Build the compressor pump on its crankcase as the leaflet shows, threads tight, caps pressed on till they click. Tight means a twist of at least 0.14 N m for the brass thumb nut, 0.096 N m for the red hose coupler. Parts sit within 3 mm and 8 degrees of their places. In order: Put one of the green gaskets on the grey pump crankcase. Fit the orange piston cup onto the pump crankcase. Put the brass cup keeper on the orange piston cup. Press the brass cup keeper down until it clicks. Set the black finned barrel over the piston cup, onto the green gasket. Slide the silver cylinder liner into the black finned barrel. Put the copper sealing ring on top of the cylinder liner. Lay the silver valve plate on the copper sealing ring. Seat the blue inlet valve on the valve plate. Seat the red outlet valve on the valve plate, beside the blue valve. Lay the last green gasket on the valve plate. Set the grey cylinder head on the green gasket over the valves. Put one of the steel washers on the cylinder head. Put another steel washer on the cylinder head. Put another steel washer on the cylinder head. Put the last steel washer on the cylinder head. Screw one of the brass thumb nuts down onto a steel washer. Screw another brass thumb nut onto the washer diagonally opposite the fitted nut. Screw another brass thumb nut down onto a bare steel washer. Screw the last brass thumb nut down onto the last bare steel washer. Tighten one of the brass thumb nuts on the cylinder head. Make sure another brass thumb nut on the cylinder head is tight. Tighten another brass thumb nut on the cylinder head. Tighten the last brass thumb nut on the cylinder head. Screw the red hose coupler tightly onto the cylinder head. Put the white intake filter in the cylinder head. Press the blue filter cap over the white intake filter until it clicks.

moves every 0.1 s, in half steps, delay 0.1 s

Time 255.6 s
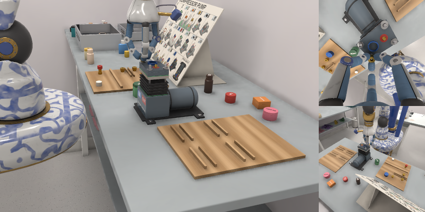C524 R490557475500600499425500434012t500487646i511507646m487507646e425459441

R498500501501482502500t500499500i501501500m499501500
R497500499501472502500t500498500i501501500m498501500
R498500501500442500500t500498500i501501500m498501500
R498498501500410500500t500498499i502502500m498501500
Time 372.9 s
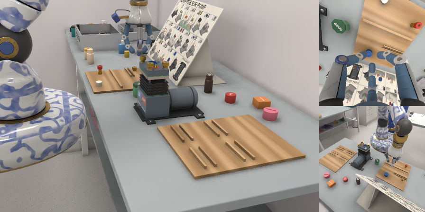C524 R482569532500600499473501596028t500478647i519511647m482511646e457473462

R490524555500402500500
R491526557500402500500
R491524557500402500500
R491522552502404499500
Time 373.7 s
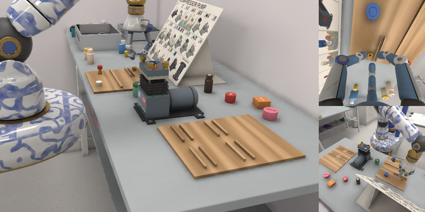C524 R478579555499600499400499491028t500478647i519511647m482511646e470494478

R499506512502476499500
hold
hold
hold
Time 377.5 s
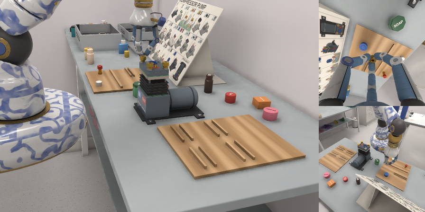C524 R488567524500600501402500478012t500488646i512507646m487507647e468477449

R527464404498510501500
R528462406498512501500
R526462407498512501500
R526464407498512501500
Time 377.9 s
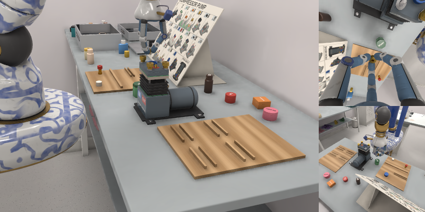C524 R494559503500600501401501487012t500488646i512507646m486507647e458469435

R524466412498512501500
R522468422498510501500
R517476440498508501500e472492477
R511484457
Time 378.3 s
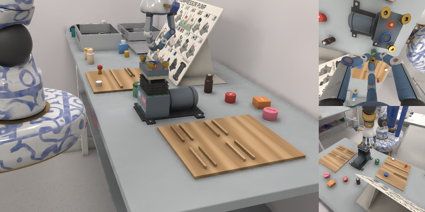C524 R499552484500600500400500495012t500488646i512507646m486507647e446464427

R508492479
R502496495
hold
Rt500509496m516493491
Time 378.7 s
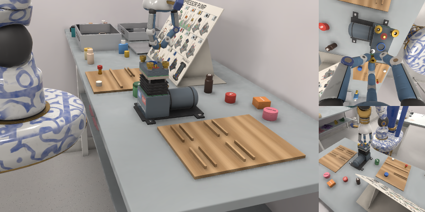C524 R501549479500600500400500497012t500488646i512507646m486507647e444464425

R500502500
R500506500
R500508500500502500500
R500510500
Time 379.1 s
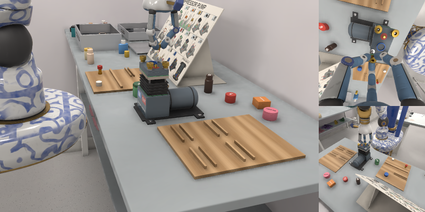C524 R501550478500600500400500497012t500488646i512507646m487507647e444464425

R500510500
R500510500
R500510500
R499510498
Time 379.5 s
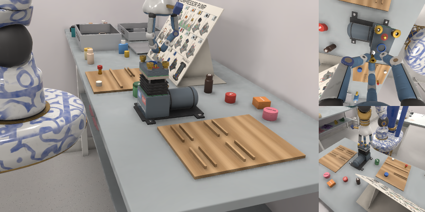C524 R501552479500600500400500498012t500488646i512507646m487507647e445464425

R499510498
R500508500
R501508502
R500508500
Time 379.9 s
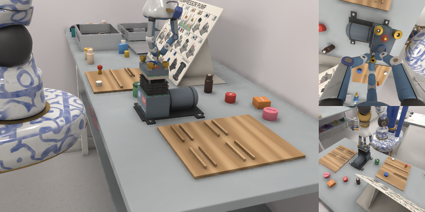C524 R501555478500600500400500498012t500488646i512507646m487507647e446465424

R500508500
R500508500
R500508500
hold
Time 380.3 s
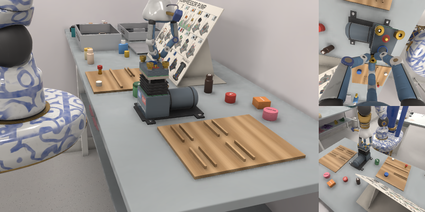C524 R501556479500600500400500498012t500488646i512507646m487507647e447465424

R497504499
hold
R500500500i485495493
hold
hold
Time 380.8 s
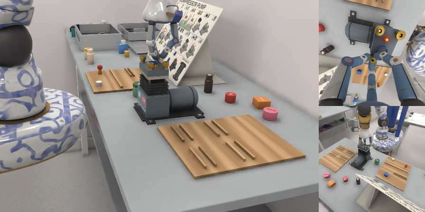C524 R501557479500600500400500498012t500488646i512507646m487507646e447465424

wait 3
R497500499500518500500
R497500499500542500500
R497500499500572500500
R497500499500598500500
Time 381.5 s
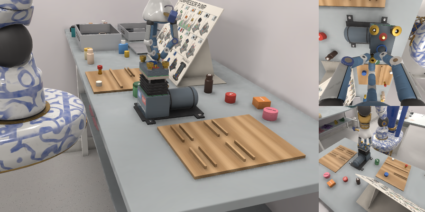C524 R501557478500600500402500521011t500488646i512507646m487507647e446464426

R497500499500608500500
R497500499502608499500
R497500499499608498500
R497500499500608500500
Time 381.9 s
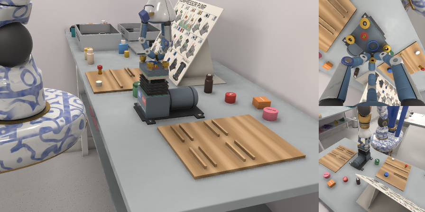C524 R500557478500600500448500586011t500488646i512506646m487508647e441462432

R498500501502608499500
R498500501500610500500
R498500501500610500500
R498500501502608499500i485496492m516491491
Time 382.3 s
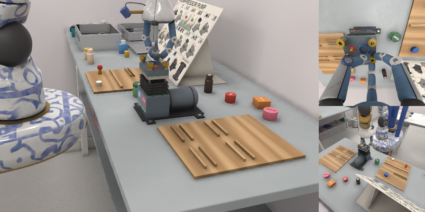C524 R500557478500600499519501598011t500488646i512507646m487508647e439461436

R498500501502608499500
R499500503500610500500
R499500503500610500500
R501500502502608499500
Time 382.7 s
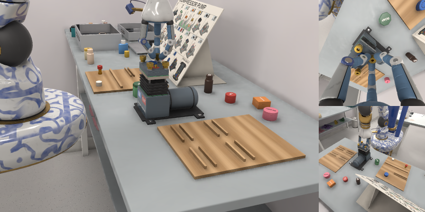C524 R500557479500600499591500542011t500488646i512507646m487507647e437461438

R501500502502608499500
R501500502500608500500
R501500502500610500500
R501500502502610499500
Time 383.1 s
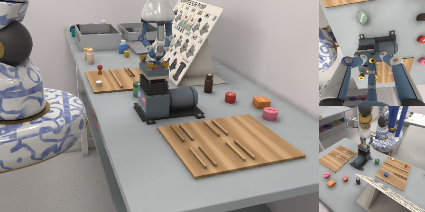C524 R500557479500600499592500461011t500488646i512507646m487508647e437461440

R502500499502608499500e501500497
R502500499500608500500
R502500499500610500500
R502500499502610499500
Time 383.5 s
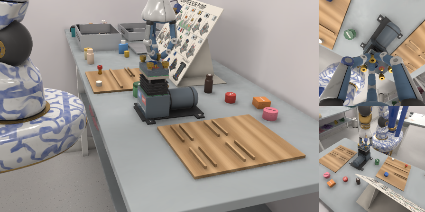C524 R500557479500600500542500409012t500488646i512507646m487507647e437461440

R502498499502608499500
R502498499500602500500
R499500498500564500500
hold
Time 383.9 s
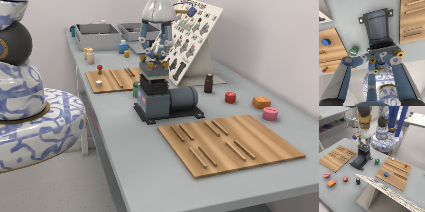C524 R501557479500600500458500409012t500488646i512507646m487507647e437461441

hold
hold
R497498499498494501500t500504498i492498497m508495496
R497498499498488501500t500499500i499500500m501500500
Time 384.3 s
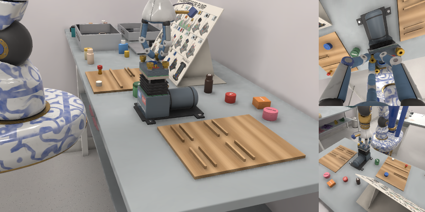C524 R501557479500600500455500411012t500488646i512507646m487507647e436461441

R497496497500482500500i501500500m499501500
R497496497500472500500t500499500i501501500m499501500
R497498499500438500500t500499499i501501499m498502499
R500498500500402500500t500499499i502502499m497502500
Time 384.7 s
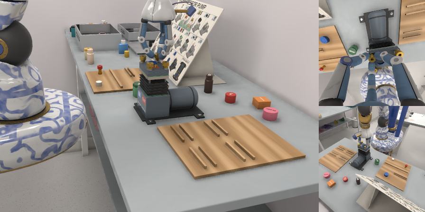C524 R500557479500600499467499406016t500485647i514507647m486508647e436461441

R500498500500386500500t500497499i503502499
R500500500500384500500t500498500
R500500500498384501500t500497500i501501500
R500500500498384501500e507502490
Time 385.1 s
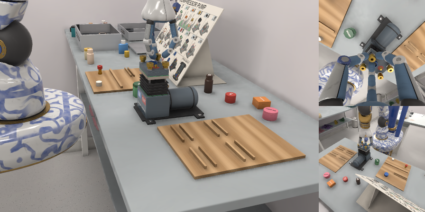C524 R500557479500600500556500417022t500483646i517510646m483509647e436461440

R500500500500384500500
R501500497500384500500
R500500500498384501500
R500500500498384501500
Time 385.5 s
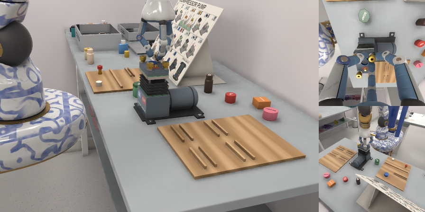C524 R500556479500600499600500491023t500481646i517510646m483509647e437461439

R500500500500384500500
R500500500500384500500
R500500500498386501500e511502486
R500500500498386501500
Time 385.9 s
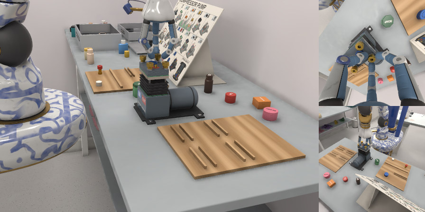C524 R500557479501600500569500572023t500481646i517510646m483509647e437461438

R502500499498384501500
R500500500498384501500
R500500500498384501500
R499500498500384500500
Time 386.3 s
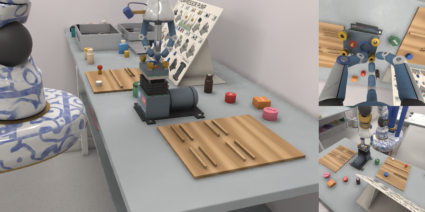C524 R500557479500600499488501599023t500481646i517510646m483509647e440461435

R500500500501384502500e514506478
R500500500498386501500
R500500500498386501500
R498500501498384501500e521510469
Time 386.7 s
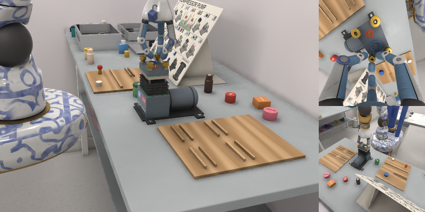C524 R500557479500600499415500553023t500481646i517510646m483509647e442463431

R500500500500384500500
R501500497500392500500
R500500500500434500500
hold
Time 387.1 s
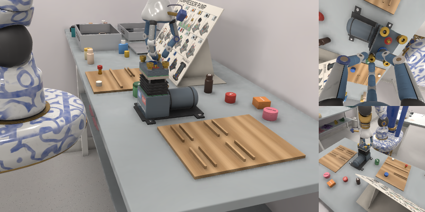C524 R500557479500600499403500474023t500481646i517510646m483509647e447465424

R500500500500498500500
hold
Rt500502500i499499500m503499500
R500498500500504500500t500505500i497498501m505498500
R500498500500510500500
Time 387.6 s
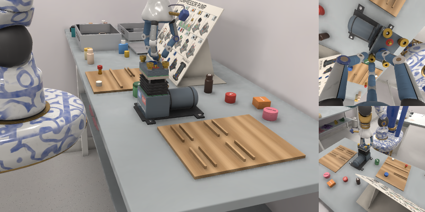C524 R500557479500600499404500471021t500482646i516510646m484509647e448466423

R500500500500518500500t500505500i496498500m505497500
R500500500500530500500t500499500i495497500m505497500
R498500501500564500500t500499500i497498500m500499500
R500500500500598500500t500505498i493496497m506495496
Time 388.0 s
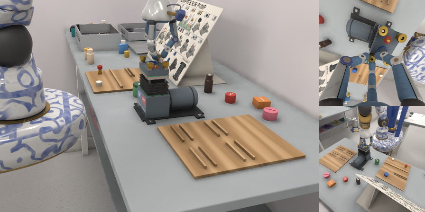C524 R500556479500600499400500492015t500484647i514507648m488508648e447465424

R500500500502612499500t500512495i488494493m511492492
R500498500502614499500t500516492i484492489m516489489
R500498500500614500500t500514493m515489490
R500498500500614500500i486491491m514488490
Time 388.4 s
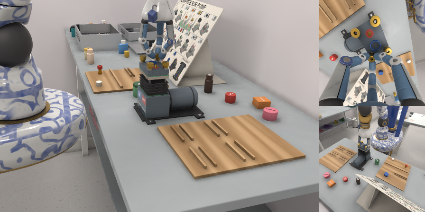C524 R500557479500600500428500569011t500485647i511507646m489508646e442462431

R500496500500616500500
R499498498500616500500
R499498498502616499500
R499496498502614499500
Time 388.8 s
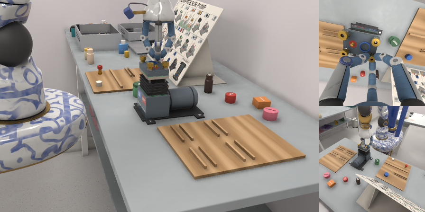C524 R500557479500600499508501600011t500486646i511507646m489508646e440462435

R499496498500614500500
R499498498500616500500
R497498499502616499500
R497496499502614499500i487491491m513487490
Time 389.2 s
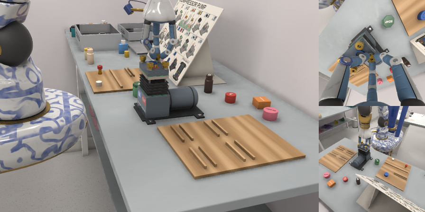C524 R500557479500600499576500565011t500486646i511507646m489508646e438461438

R498496501500614500500
R498496501500616500500
R498498501502616499500
R498498501502614499500
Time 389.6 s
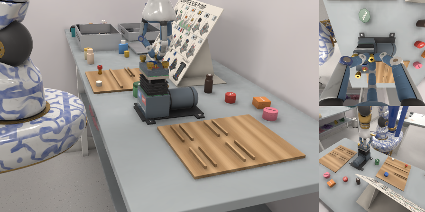C524 R500557479500600499598500482012t500486646i511507646m489508646e437461439

R498496501500614500500e499500498
R498496501500616500500
R498496501502616499500i487490491m513486490
R498496501502614499500
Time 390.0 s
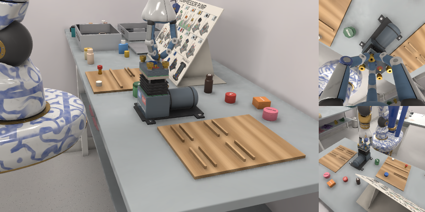C524 R500557478500600499549500413012t500486646i511507646m489508646e437461440

R499496503500614500500
R499496503500608500500
R499496503499566498500
R501496502499522498500
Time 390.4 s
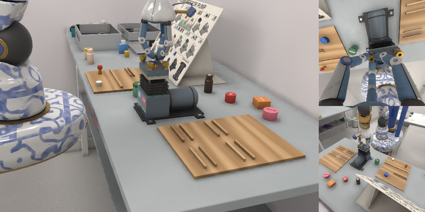C524 R500557478500600500460499408012t500486646i512507646m489507646e436461441

hold
Rt500514493i488490492m513486490
Rt500511495i491492494m511490493
R500496500500492500500t500504498i497497498m503496498
R500496500500486500500t500499500i501500500m499500500
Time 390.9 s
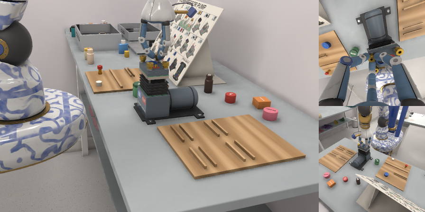C524 R500557478500600499456499410012t500486646i512507646m489507646e436461441

R500496500500482500500t500499500i501501500m499501500
R500498500500472500500t500498500i501501500m499501500
R500500500500438500500t500498499i502501499m498501499
R500500500500402500500t500497499i502501499
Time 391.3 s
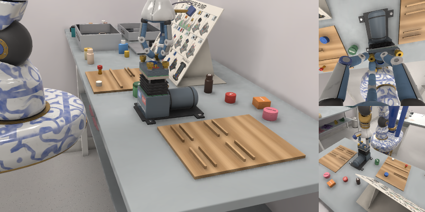C524 R500557479500600499470499405016t500484647i513509647m487509647e436461441

R500500500498388501500t500498500
R499500498498386501500m498501500
R500500500500384500500i501500501
R500498500500384500500i501500501e504500489
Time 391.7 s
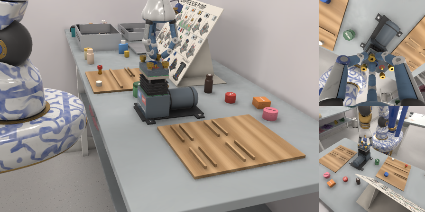C524 R500557478500600499548499412020t500481646i515510646m485509646e436461441

R500498500498384501500
R500500500498384501500i501500500m499500500
R500500500499386503500
R500500500499386503500
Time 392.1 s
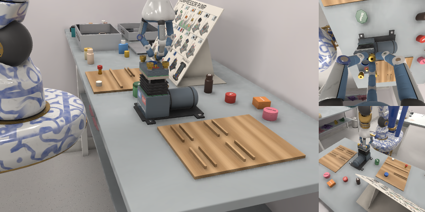C524 R500556478500600499596499471022t500481647i516510647m484510646e437461439

R500500500500384500500
R500500500500384500500
R499500498498384501500
R502500499498384501500e509502485
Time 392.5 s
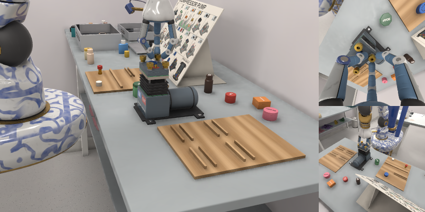C524 R500557479500600500583500556023t500481647i517510646m484510646e438461438

R500500500500386500500
R500500500500386500500
R498500501498384501500
R500500500498384501500
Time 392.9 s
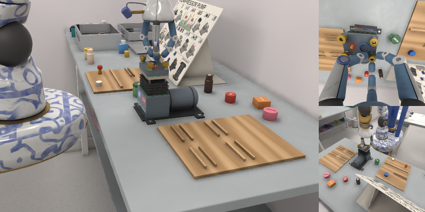C524 R500557478500600500498500600023t500481647i517510646m484510646e439461435

R500500500498386501500e512504479
R500498500500386500500
R500500500501384502500
R500500500498384501500
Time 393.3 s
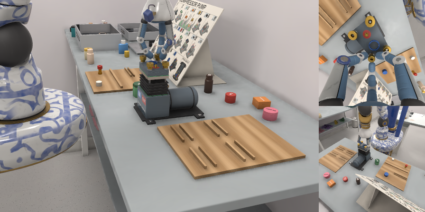C524 R500557479500600500421501562023t500481647i517510646m484510646e442462431

R500500500498384501500
R499500498500394500500e525514464
R499500498500434500500
R500500500
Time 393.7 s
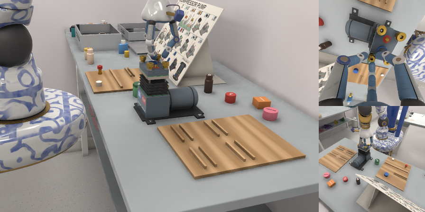C524 R500557479500600499402500480023t500481647i517510646m484510646e446465425

hold
hold
R502500499500504500500t500503500i498499500m501499500
R500500500500510500500t500505500i496498500m503498500
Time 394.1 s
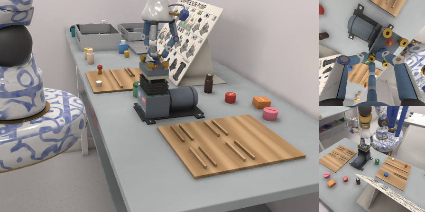C524 R500557479500600499405500470023t500481647i517510646m484510646e447465424

R500500500500518500500t500505500
R500498500500530500500t500505500i496497500m503498500
R500498500500564500500t500500499i496497500m504498500
R499500498502598499500t500499499i496497500m499500500
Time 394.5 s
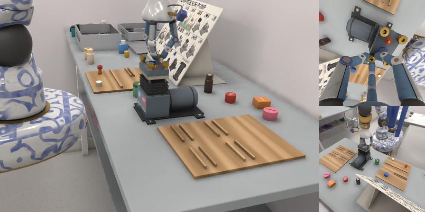C524 R500557479500600499401500484016t500485647i513508647m486508646e446465425

R499500498502612499500t500506497i494497497m505497497
R500500500500614500500t500512495i488496493m510493493
R501500502500616500500t500515493i484493489m516490490
R501498502502616499500t500513494
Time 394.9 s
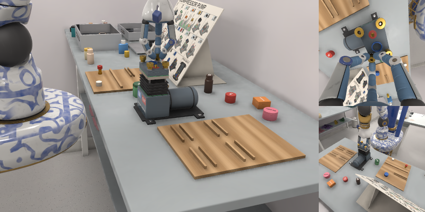C524 R500557478500600499420500561013t500486646i512505646m487509646e442462431

R501498502502616499500
R501498502500616500500i484494491
R503498501500614500500m514489491
R503498501500614500500
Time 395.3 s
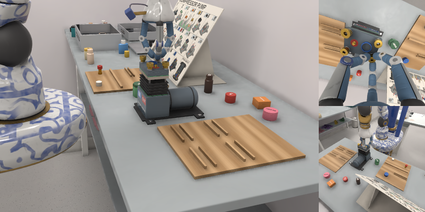C524 R500557478500600500498500600011t500488646i512504646m488509646e439461435

R503498501501616497500
R502498499501616497500
R502496499502616499500
R504498498500616500500
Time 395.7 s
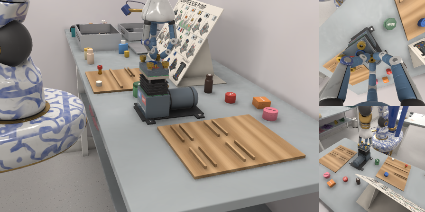C524 R500557479500600499568500573011t500488646i512504646m488509646e437461438

R504498498500616500500
R503498497502616499500i483496491
R501498497502616499500
R501498497500616500500
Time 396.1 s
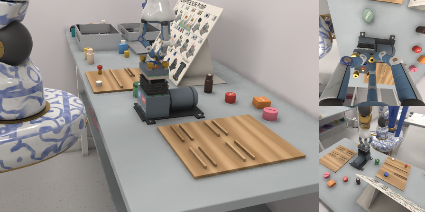C524 R500557479500600500598500482011t500487646i512504646m488509646e437461440

R500498496500614500500
R500498496500614500500e497500499
R500498496500616500500
R498498496500616500500
